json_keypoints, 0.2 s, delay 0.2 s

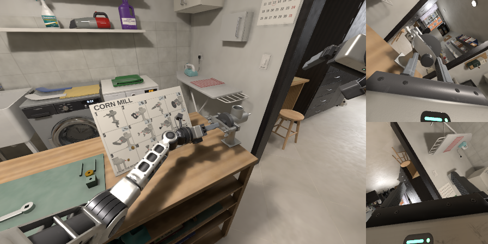R 596 -270 1264, 88 0 -47, 18 93 33, 110. L 661 18 1009, 67 -74 0, -57 -52 64, 41. Base. Head 14 32. Camera 127 22 1354, 82 20 -53, 24 -97 0
{"right": {"points": [490.7, -269.8, 1320.3, 585.0, -329.8, 1242.0, 607.8, -209.3, 1285.1]}, "left": {"points": [580.5, 107.0, 1008.8, 643.4, 2.0, 1028.1, 678.5, 33.8, 989.0]}, "base": [0.0, 0.0, 0.000], "head": [0.244, 0.558]}

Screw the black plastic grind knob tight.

{"left": {"points": [580.1, 107.0, 1008.9, 654.4, 12.4, 1015.3, 666.6, 23.5, 1001.7]}, "head": [0.241, 0.558]}
